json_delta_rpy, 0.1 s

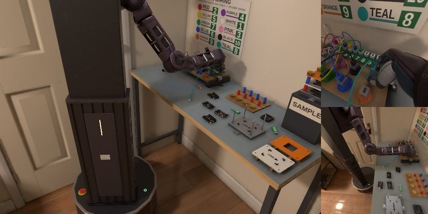R 262 -594 875, 50 32 -81, 53 -85 -1, 4, tips 16 27 91, 15 49 92, 5 38 53, -8 37 46, -19 36 43. Base. Camera -1058 -228 1446, 85 -4 -53, -4 -100 1

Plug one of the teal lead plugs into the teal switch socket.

{"arm": {"position": {"x": 0.0, "y": -0.1, "z": 0.3}, "grip": 0.11, "index": {"index_x": 0.0, "index_y": 1.0, "index_z": 0.1}}}
